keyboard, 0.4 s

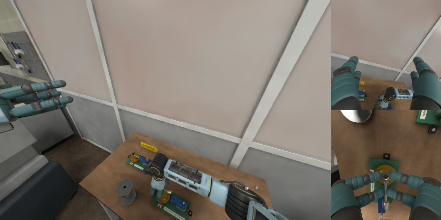R -28 658 295, -1 100 2, 35 -1 94, 11, tips 19 -13 108, 19 14 108, -19 8 108, -19 -9 108. L -279 117 269, 62 7 78, 73 -41 -55, 112, tips 19 66 131, 19 -66 131, -19 -66 131, -19 66 131. Base. Camera 736, 0 50 86, 100 0 0

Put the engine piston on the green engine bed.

R> a2 f16 w1 e1 x11
